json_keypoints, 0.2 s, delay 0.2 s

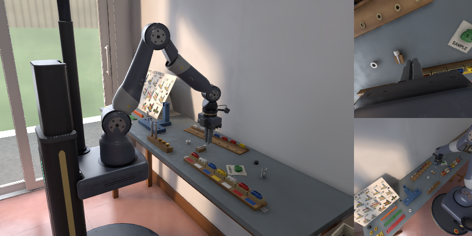R 455 -114 76, 0 0 -100, 6 -100 0, 6. Base. Camera -295 -988 570, 52 79 -32, 84 -55 2
{"arm": {"points": [454.0, -114.6, 196.3, 453.8, -101.2, 76.3, 455.4, -127.4, 76.2]}, "base": [0.0, 0.0, 0.000]}

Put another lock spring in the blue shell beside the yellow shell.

{"arm": {"points": [393.4, -209.6, 204.1, 392.9, -196.6, 84.0, 393.6, -223.4, 84.1]}, "base": [0.0, -0.1, 0.000]}
